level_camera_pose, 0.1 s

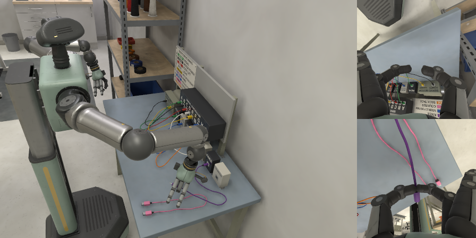R 71 908 719, -23 97 -2, -28 -8 -96, 0, tips 0 -10 128, 23 99 133, 0 7 130, -23 103 129. L -443 865 1486, 36 92 -14, 15 9 98, 18, tips 0 19 129, 23 -101 131, 0 -17 130, -23 -96 135. Base. Camera 1020, 4 59 81, 100 -8 0
R518727430477597498472492404000t500500500i500500500m500500500r500500500 L389716622536592486515509598018t500500500i500500500m500500500r500500500 B500500500

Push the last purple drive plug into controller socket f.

R515724436478598502458492410000t500512492i500504497m500480485r500501500 Lt500499499i500497497r500495496
